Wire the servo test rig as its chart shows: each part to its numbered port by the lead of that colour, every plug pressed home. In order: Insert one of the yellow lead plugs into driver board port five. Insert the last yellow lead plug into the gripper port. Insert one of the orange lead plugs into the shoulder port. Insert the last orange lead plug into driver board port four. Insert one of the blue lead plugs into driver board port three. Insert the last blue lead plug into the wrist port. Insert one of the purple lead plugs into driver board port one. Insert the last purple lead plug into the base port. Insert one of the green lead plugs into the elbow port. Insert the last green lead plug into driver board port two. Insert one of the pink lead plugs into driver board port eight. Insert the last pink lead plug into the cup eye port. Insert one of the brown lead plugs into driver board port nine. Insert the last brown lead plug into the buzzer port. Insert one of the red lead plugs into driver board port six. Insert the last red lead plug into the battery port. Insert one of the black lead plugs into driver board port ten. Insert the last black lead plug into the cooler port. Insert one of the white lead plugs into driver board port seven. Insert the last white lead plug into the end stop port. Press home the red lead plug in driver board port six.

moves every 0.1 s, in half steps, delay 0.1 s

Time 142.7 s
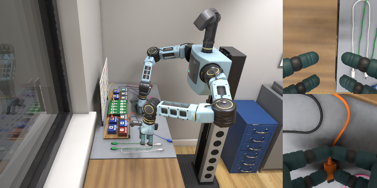C529 R506713560489599495464500593000t519494609i519507609m481512609r481489608e530622627 L512681449488599500494500600027t519521609i519479609m481479609r481521609e590613422

Rt500493500i500506500m500503500r500497500
Rt500488500i500512500m500507500r500492501
Rt500486500i500513500m500508500r500491501
Ri500509501r500493501
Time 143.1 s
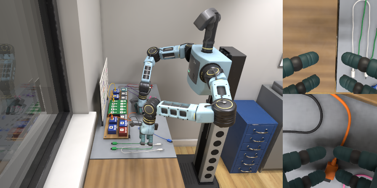C529 R506713560489599495464500593013t519486609i519514609m481516609r481484609e530622627 L512681449488599500494500600027t519521609i519479609m481479609r481521609e590613422

Rt500496500i500505500
hold
Ri500501500
hold
R503496504
R503492504
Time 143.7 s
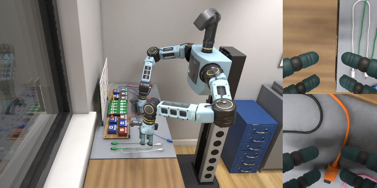C529 R506713560489599495464500593026t519479609i519521609m481521609r481479609e530622627 L512680449488599500494500600027t519521609i519479609m481479609r481521609e590613422

R501484503
R502476501
R502466501
R499460502502500496500
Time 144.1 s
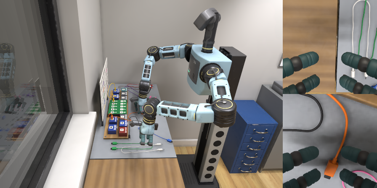C529 R506710560489599495464500593026t519479609i519521609m481521609r481479609e530621628 L512681449488599500494500600027t519521609i519479609m481479609r481521609e590613422

R497456501505498489500
R496470500508498484500
R496496498508498484500
R497514501506500487500
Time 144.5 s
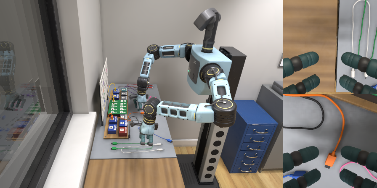C529 R506704560495600498463500593026t519479609i519521609m481521609r481479609e530618628 L512680449488599499494500600027t519521609i519479609m481479609r481521609e590613422

R500514500
hold
hold
hold
R502502505498514499500
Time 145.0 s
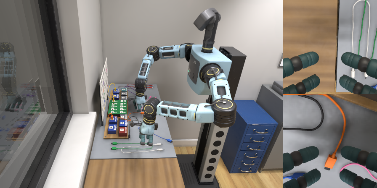C529 R506706559500600500463499593026t519479609i519521609m481521609r481479609e529619625 L512680449488599499494500600027t519521609i519479609m481479609r481521609e590613422

R500506509498528499500
R501512512498538499500
R500518513500540500500e502508501
R503524512500542500500e502508501
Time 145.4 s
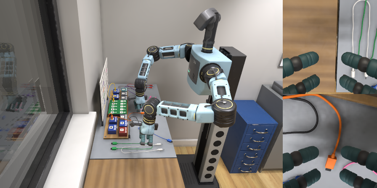C529 R505707560500600500476500597026t519479609i519521609m481521609r481479609e530620626 L512681449488599500494500600027t519521609i519479609m481479609r481521609e590613422

R501530512499540502500
R503532508499526502500
R502532505
R503528504
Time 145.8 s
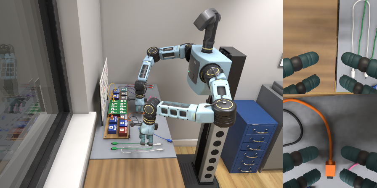C529 R505712562500600500499500600026t519479609i519521609m481521609r481479609e530622626 L512681449488599500494500600027t519521609i519479609m481479609r481521609e590613422

R501520503
R502512501500500500500
hold
Rm500500501
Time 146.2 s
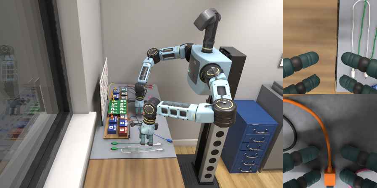C529 R505716562500600500500500600026t519479609i519521608m481521608r481480609e530624625 L512680449488599499494500600027t519521609i519479609m481479609r481521609e590613422

Rt500499501r500499501
Ri500500501
Rt500504501i500496501m500496501r500504501
hold
Rt500504501i500496501m500496501r500504501
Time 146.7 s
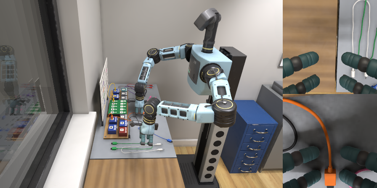C529 R505716562500600500500500600022t519481609i519519608m481519608r481481609e530624625 L512680449488599500494500600027t519521609i519479609m481479609r481521609e590614422

R503504504t500505501i500496501m500496501r500504501
Ri500496501m500496501r500504501
Rt500505500i500496500m500496500r500505500
Rt500505500i500495500m500501500r500499500
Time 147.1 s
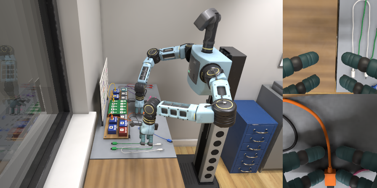C529 R505716562500600500500500600011t519487609i519514609m481515609r481486609e530624625 L512681449488599500494500600027t519521609i519479609m481479609r481521609e590614422

Rt500505500i500495500
Rt500505500i500495500
Rt500505501i500496501
R504506502t500504501i500496501
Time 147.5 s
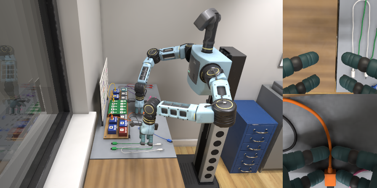C529 R505716562500600500500500600000t519493609i519509609m481515608r481485608e530624625 L512680449488599500494500600027t519521609i519479609m481479609r481521609e590614422

Rt500499500i500499500
R503506504t500505496i500492494m500491495r500509495
Rt500509492i500485488m500484489r500516489
Rt500513489i500481483m500481484r500519484
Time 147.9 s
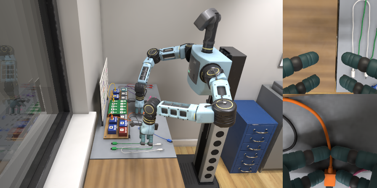C529 R505716562500600500500500600000t519494608i519508608m481514608r481486608e530624625 L512681449488599500494500600027t519521609i519479609m481479609r481521609e590614422

Rm500482485r500518485
Ri500484485
Rm500483486r500517486
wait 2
R499480502
R491456500495498502500
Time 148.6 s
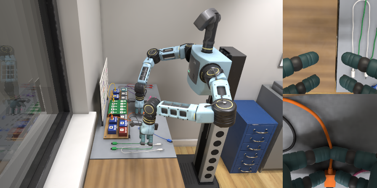C529 R505716562500600500500500600000t519496607i519506607m481513607r481488607e530624625 L512680449488599500494500600027t519521609i519479609m481479609r481521609e590613422

R473420496479490506500
R456398494461480512500t500510491
R443392494447474519500
R436402498439472526500
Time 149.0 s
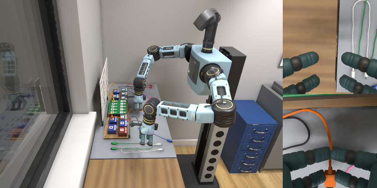C529 R501705561497599489495511599000t519496607i519506607m481513607r481488607e531619632 L512681448488599500494500600027t519521609i519479609m481479609r481521609e590613422

R437416501437474534500
R440426504439476539500
R443434508442480545500
R444442510444486551500
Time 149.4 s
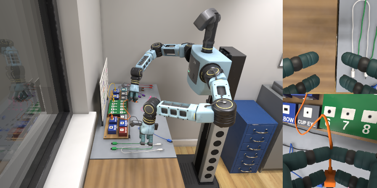C529 R490689560485587453474543587000t519496607i519506607m481513607r481488607e539618647 L512680449488599500494500600027t519521609i519479609m481479609r481521609e590613422

R448450515448492557500
R451456518453498560500
R452462521461504561500
R453468524469512563500
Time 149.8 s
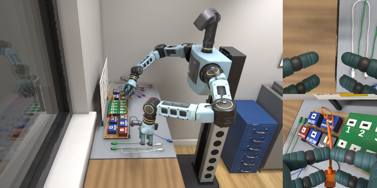C529 R480678561466560427452555568000t519496607i519506607m481513607r481488607e548623656 L512680449488599500494500600027t519521609i519479609m481479609r481521609e590613422

R454476526480522564500
R456480527486530565500
R461484525494536557500
R464492523502540550500
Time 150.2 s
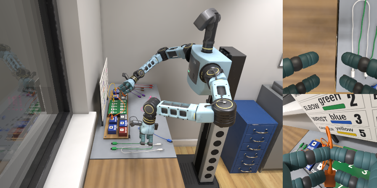C529 R470673565441531426440544566000t519496607i519506607m481513607r481488607e553630658 L512680449488599499494500600027t519521609i519479609m481479609r481521609e590613422

R465504525512548544500
R465514527518556540500
R464524529524564534500
R465534527526568528500
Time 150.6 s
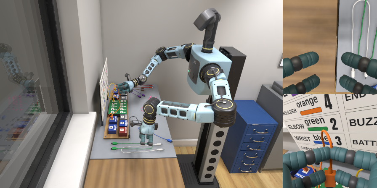C529 R463672570417513446449525583000t519496607i519506607m481513607r481488607e549629654 L512680449488599499494500600027t519521609i519479609m481479609r481521609e590614422

R465552527528568520500
R466568524526564515500
R473576518518546509500
R483572512
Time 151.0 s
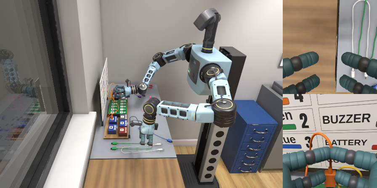C529 R455680575402505483483505598000t519496607i519506607m481513607r481488607e544639641 L512680449488599499494500600027t519521609i519479609m481479609r481521609e590613422

R493548505
R500524504
hold
hold
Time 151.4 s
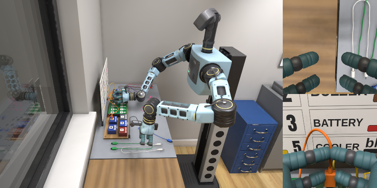C529 R453689577400504494494501600000t519496607i519506607m481513607r481488607e543644633 L512680449488599499494500600027t519521609i519479609m481479609r481521609e590613422

hold
R500506500504500500500
R498510499507498499500
R498514499
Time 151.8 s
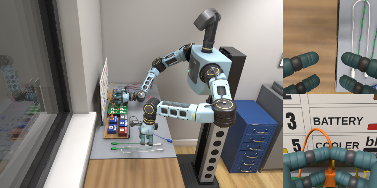C529 R453691576400504494494499600000t519496607i519506607m481513607r481488607e543645633 L512680449488599499494500600027t519521609i519479609m481479609r481521609e590613422

R500514500
R502514501
R504512502
hold
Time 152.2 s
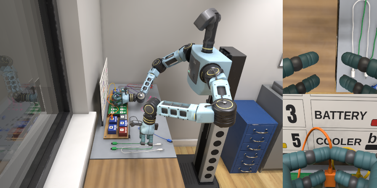C529 R452692576400504493493497600000t519496607i519506607m481513607r481488607e543645632 L512680449488599499494500600027t519521609i519479609m481479609r481521609e590613422

R501508503
hold
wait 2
R499512502500498496500
R499518502499498493500
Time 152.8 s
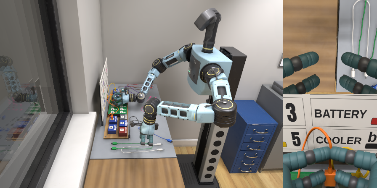C529 R453693576400505493493497600000t519496607i519506607m481513607r481488607e543646631 L512680449488599500494500600027t519521609i519479609m481479609r481521609e590614422

R499522502499498493500
R499522502
R499520502
R499520502
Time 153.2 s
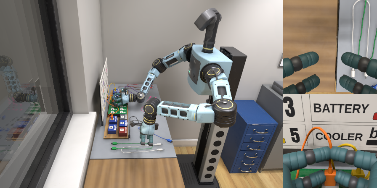C529 R452694576401508493492498600000t519496607i519506607m481513607r481488607e543646631 L512680449488599500494500600027t519521609i519479609m481479609r481521609e589614423

hold
hold
hold
R499514502t500510492i500485486m500483487
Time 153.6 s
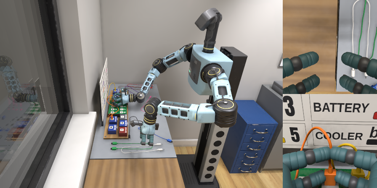C529 R452695576401508492492498600000t519496607i519506607m481513607r481488607e543646631 L513680449488599500494500600027t519521609i519479609m481479609r481521609e589614423

R499510502t500504495i500490491m500488491r500512491
R500506500t500493500i500503498m500498498r500502498
R504502502t500488502i500513502m500506502r500494502
R514496503t500486503i500515503m500506503r500493503
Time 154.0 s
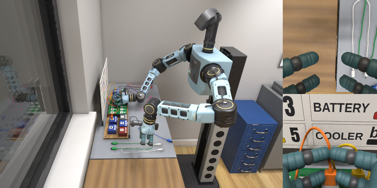C529 R452695576401509492492498600003t519490607i519509606m481515607r481486607e543645632 L512680449488599500494500600027t519521609i519479609m481479609r481521609e589614423

R530490503t500488503i500513503m500506503r500492503
R553480506t500495501i500506501m500505502r500496501
R573474505i500501500m500502500r500499500
R590472508m500500499
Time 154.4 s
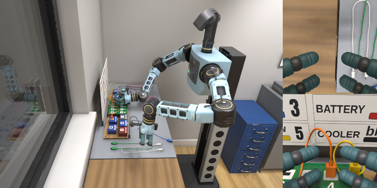C529 R458693577401509492492498600025t519480609i519520609m481520610r481480610e544645635 L512681449488599500494500600027t519521609i519479609m481479609r481521609e590614422

R598472505500498500500
R599468502504486495500m500499500
R595464493510470494500e527458569
R581466488514452489500
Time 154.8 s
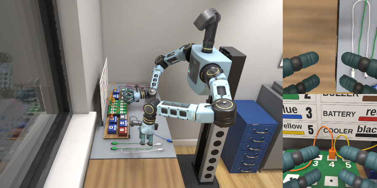C529 R475688577401511488487496599024t519480609i519520609m481520609r481480609e549643645 L512680449488599500494500600027t519521609i519479609m481479609r481521609e590614422

R569474482518438486500
R560482478519432485500
R556486476519428485500
R555488473520428485500
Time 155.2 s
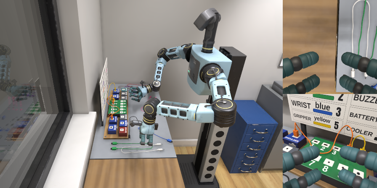C529 R488684573413522456452489587023t519480609i519520609m481519609r481480609e554632658 L512680449488599500494500600027t519521609i519479609m481479609r481521609e590614422

R558490472520428485500
R559492471522428486500
R560496469525428485500e501458512
R560498467529430485500
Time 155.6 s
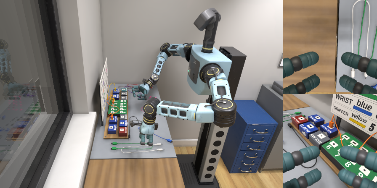C529 R498682567441536427420485557023t519480609i519520609m481519609r481480609e559623665 L512680449488599499494500600027t519521609i519479609m481479609r481521609e590614422

R560500464532432484500e469460487
R560504463537436483500e457466475
R559510462542438483500
R557516461548442483500
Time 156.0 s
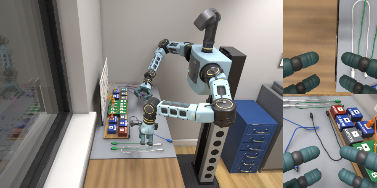C529 R510683560477555420403486518023t519480609i519520609m481519609r481480609e555616663 L512680449488599499494500600027t519521609i519479609m481479609r481521609e590613422

R556520458553446483500
R553526459558454486500
R551532458563460493500
R546538460568466502500
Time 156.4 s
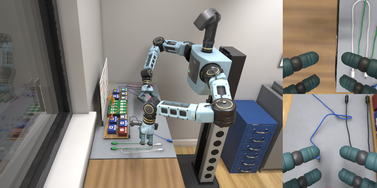C529 R520688553507579439402495483023t519480609i519520609m481519609r481480609e542609652 L512680449488599499494500600027t519521609i519479609m481479609r481521609e590613422

R543544461569472509500e427444340
R535552464569478518500e442458321
R531558468566482523500e463476315
R522558477554486522500e482498345
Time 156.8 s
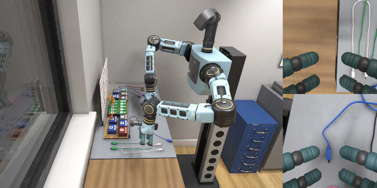C529 R527697547509597478406501466023t519480609i519520609m481519609r481480609e528600625 L512680449488599499494500600027t519521609i519479609m481479609r481521609e590613422

R516554486539490517500
R508536493
hold
hold
